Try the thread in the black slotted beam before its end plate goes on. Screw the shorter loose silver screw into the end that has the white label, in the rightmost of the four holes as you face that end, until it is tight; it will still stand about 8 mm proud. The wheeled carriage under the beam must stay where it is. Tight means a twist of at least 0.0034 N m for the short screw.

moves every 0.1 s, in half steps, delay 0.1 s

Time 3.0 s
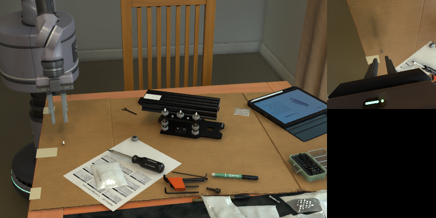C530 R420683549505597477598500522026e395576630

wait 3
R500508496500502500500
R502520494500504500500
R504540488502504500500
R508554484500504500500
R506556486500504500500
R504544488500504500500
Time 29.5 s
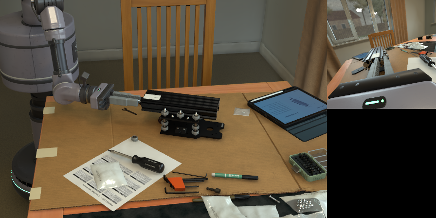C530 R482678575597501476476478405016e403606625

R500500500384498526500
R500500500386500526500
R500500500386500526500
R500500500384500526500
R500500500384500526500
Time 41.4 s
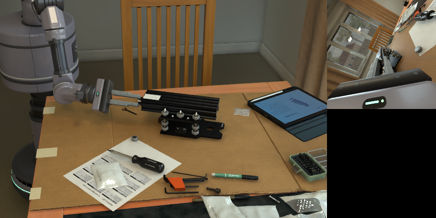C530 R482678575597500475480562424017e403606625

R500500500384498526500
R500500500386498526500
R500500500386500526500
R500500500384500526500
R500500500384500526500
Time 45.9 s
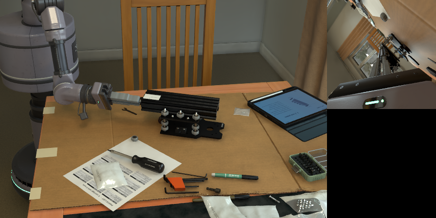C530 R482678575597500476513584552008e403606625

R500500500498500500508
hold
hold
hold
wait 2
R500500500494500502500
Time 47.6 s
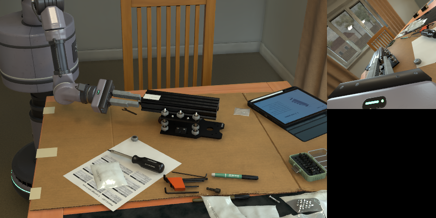C530 R482678575597501476477532408016e403606625

R500500500384498526500
R500500500384498526500
R500500500386500524500
R500500500386500524500
R500500500384500526500
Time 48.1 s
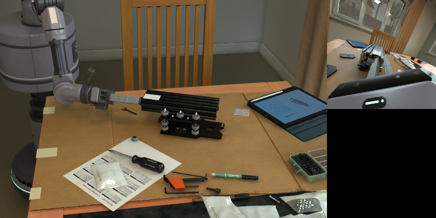C530 R482678575597500476481438424016e403606625

R500500500384500528500
R500500500386500526500
R500500500386498526500
R500500500386500526500
R500498500388500526500
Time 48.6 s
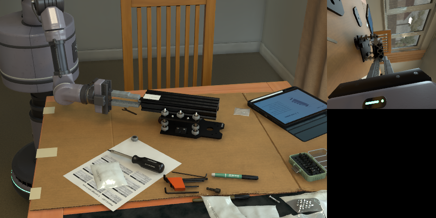C530 R482678575597500476508405532016e403606625

R500500502398500524500
R500500500416500519494
R500500500452500511500
hold
R500500500498500500497
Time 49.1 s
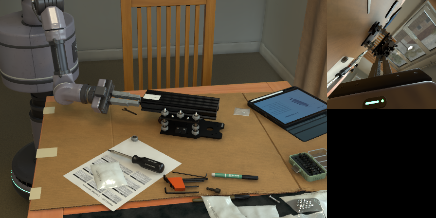C530 R482678575597500476520443579011e403606625

hold
hold
R500500500506500500500
R500500500534500493497
R500500500568500485500
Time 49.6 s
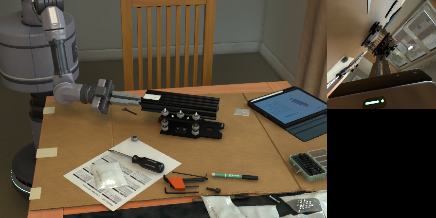C530 R482678575597500476519439577008e403606625

R500500500594500478500
R500500500608500476500
R500500500614500474500
R500500502614500474500
R500498502614500474500
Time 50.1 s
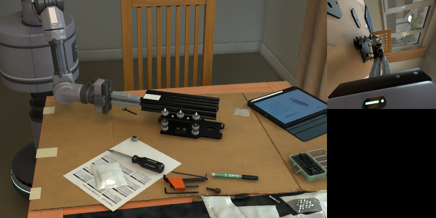C530 R482678575597500476499400494008e403606625

R500498500616500474500
R500500500616502474500
R500500500614502474500
R500498500614500472500
R500500500616500472500
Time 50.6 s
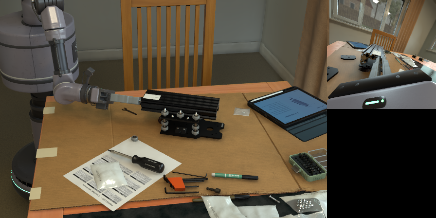C530 R483678575597500476477472407008e403606625

R500500500616502474500
R500498500614502474500
R500498500614500474500
R500500498616500474500
R500500498616502474500
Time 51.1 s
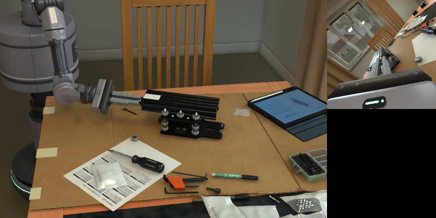C530 R483678575597500477484574435008e403607625

R500498500614502474500
R500498500614500474500
R500500500612500476500
R500500500602500478500
R500500500584500481500
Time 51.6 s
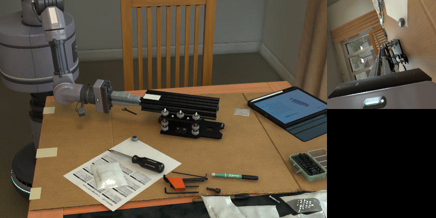C530 R483678575597500476508594532008e403606625

R500500500548500489500
R500500500516500496500
hold
hold
R500500500500500500509
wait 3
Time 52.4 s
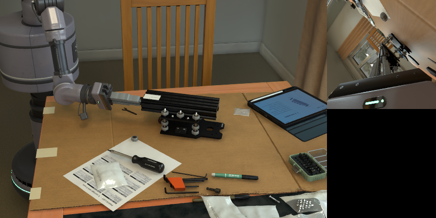C530 R483678575597500476513585552008e403607625

hold
hold
R500500500494500502500
R500500500466500507500
R500500500432500515500
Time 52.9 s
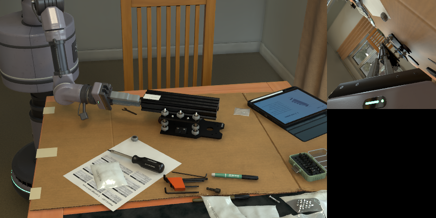C530 R483678575597500476512586550017e403606625

R500500500406500520500
R500500500392500524500
R500500500386502526500
R500500500386500526500
R500500500386500526500
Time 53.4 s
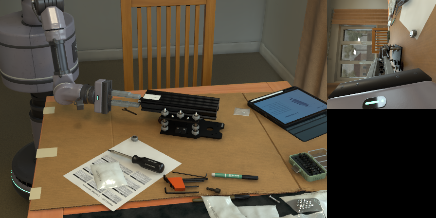C530 R483678575597500476492594467017e403606625

R500500500384500526500
R500500500384500526500
R500500500386500526500
R500500500386498526500
R500500500384498526500
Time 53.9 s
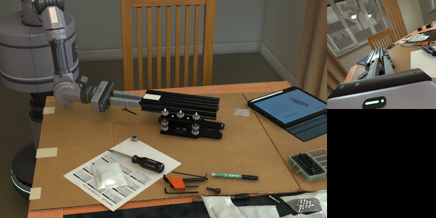C530 R483678575597501475475511404017e403606625

R500500500384500526500
R500500500386500526500
R500500500386498526500
R500500500384498526500
R500500500384500526500
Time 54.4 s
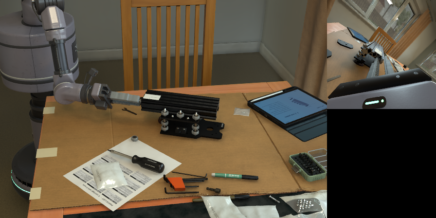C530 R483678575597500476487415448017e403606625

R500500500386500526500
R500500500386500526500
R500500500388500526500
R500500500398500522500
R500500500416498519494
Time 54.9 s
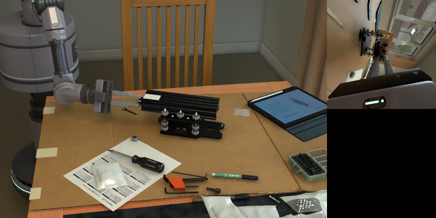C530 R483678575597500475513415550017e403606625

R500500500452500511500
hold
R500500502498500502495
R500500500500500500497
R500500500500500500497
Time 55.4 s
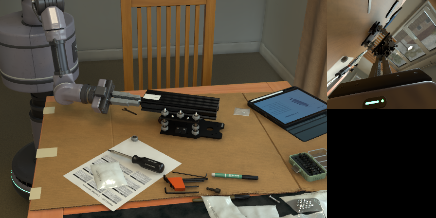C530 R483678575597500476520443580009e403606625

hold
hold
R500500500506500498500
R500500500536500493500
R500500500568500485500
